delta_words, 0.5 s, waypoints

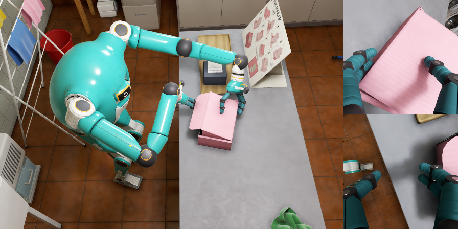R -36 1314 914, 20 92 34, 95 -10 -30, 67, tips 0 -44 146, 12 40 147, -12 40 147. L 187 1289 844, -20 72 -66, -83 -48 -28, 90, tips 0 52 146, 12 -50 147, -12 -60 146. Base. Camera 1386, -6 84 54, 100 7 0

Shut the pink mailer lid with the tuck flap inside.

R right 22 up 12 near 9 tipaway 0 open 6t500501500i500506499m500506500 L right 1 up 8 away 1 tipaway 1 ccw 2 tipleft 2 close 20t500489500i500509500m500512502 B500500500
